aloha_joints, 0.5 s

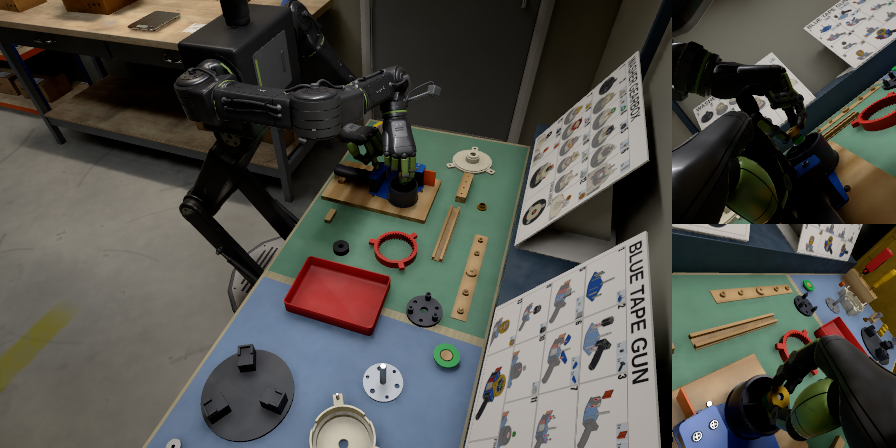R joints 97 12 -104 95 73 -107 142, 478 -69 104, 1 -1 -100, 49 -87 1, 18, tips 14 29 125, 24 62 125, 6 63 125, -10 43 56, -22 42 51. L joints 30 21 -79 129 -38 -81 68, 394 -36 81, 63 -20 -75, -72 19 -66, 0, tips 21 -44 80, 18 -45 123, 6 -44 74, -10 -40 66, -22 -38 60. Torso joints 432. Base. Camera 712 -921 799, -33 63 -70, 92 40 -7
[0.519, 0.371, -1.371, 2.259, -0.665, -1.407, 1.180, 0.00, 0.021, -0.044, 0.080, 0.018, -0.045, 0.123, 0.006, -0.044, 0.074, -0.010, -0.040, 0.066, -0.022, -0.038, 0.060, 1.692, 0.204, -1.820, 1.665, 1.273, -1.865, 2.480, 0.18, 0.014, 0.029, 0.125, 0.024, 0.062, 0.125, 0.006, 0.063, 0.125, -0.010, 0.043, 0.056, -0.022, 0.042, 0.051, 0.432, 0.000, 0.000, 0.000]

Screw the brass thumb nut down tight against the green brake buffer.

[0.514, 0.375, -1.376, 2.245, -0.659, -1.403, 1.185, 0.00, 0.022, -0.044, 0.081, 0.021, -0.033, 0.117, 0.006, -0.044, 0.075, -0.010, -0.040, 0.067, -0.022, -0.039, 0.060, 1.693, 0.207, -1.817, 1.663, 1.273, -1.862, 2.472, 0.03, 0.018, 0.045, 0.120, 0.022, 0.056, 0.123, 0.006, 0.058, 0.123, -0.010, 0.043, 0.056, -0.022, 0.042, 0.051, 0.432, 0.000, 0.000, 0.000]
